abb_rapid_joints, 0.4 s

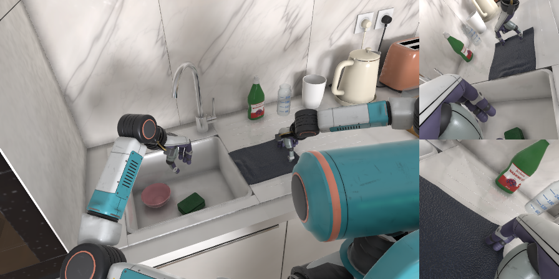R joints 114 42 -116 102 63 -62 79, 618 -167 931, 0 1 -100, 99 -16 0, 75, tips 14 3 122, 24 92 122, 6 93 123, -9 32 79, -18 32 70. L joints 86 56 -54 97 97 -83 -14, 544 229 1069, 0 0 -100, -58 81 0, 33, tips 15 -24 122, 21 -71 123, 5 -71 122, -13 -72 119, -27 -74 108. Torso joints 331. Camera -125 307 1653, 77 -20 -60, -31 -95 -9
T_ROB_R: MoveAbsJ [113.9,42.3,-115.7,101.5,63.4,-61.6,79.1], vmax, fine, tool0;
T_ROB_R: g_MoveTo 74.6;
T_ROB_R: Set_thumb [14.5,2.7,121.8];
T_ROB_R: Set_index [24.1,92.0,122.4];
T_ROB_R: Set_middle [6.4,92.5,123.4];
T_ROB_R: Set_ring [-9.1,31.7,78.6];
T_ROB_R: Set_little [-18.3,32.5,70.4];
T_ROB_L: MoveAbsJ [86.4,56.0,-53.9,96.9,97.3,-83.1,-14.0], vmax, fine, tool0;
T_ROB_L: g_MoveTo 32.6;
T_ROB_L: Set_thumb [14.9,-23.6,121.8];
T_ROB_L: Set_index [20.7,-71.2,123.1];
T_ROB_L: Set_middle [4.6,-71.3,122.4];
T_ROB_L: Set_ring [-12.8,-71.8,119.2];
T_ROB_L: Set_little [-27.2,-73.6,107.7];
Set_torso [331.3];

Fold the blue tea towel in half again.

T_ROB_R: MoveAbsJ [114.6,48.2,-117.8,101.0,64.7,-58.4,72.9], vmax, fine, tool0;
T_ROB_R: Set_thumb [13.5,2.9,121.8];
T_ROB_R: Set_index [24.1,92.0,121.9];
T_ROB_R: Set_middle [5.5,91.8,123.9];
T_ROB_R: Set_ring [-9.2,31.6,77.8];
T_ROB_R: Set_little [-17.8,32.6,70.7];
T_ROB_L: MoveAbsJ [86.4,55.8,-54.0,96.7,97.3,-83.2,-14.1], vmax, fine, tool0;
T_ROB_L: Set_thumb [15.4,-24.1,121.3];
T_ROB_L: Set_index [20.7,-71.9,122.3];
T_ROB_L: Set_little [-27.2,-73.8,108.1];
